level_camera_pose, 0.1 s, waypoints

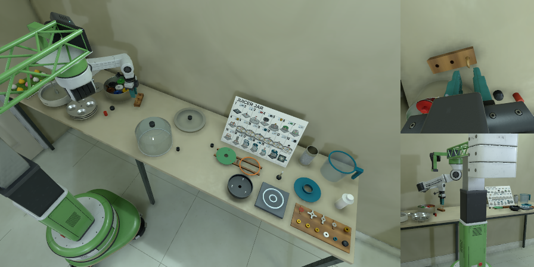R -403 1059 1149, 1 100 0, -17 0 -98, 24. Base. Camera 1977, 3 79 62, 100 -4 0
R399765537501600500483500402024 B500500500

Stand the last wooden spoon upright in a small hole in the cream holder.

R400767537501600500490500400024
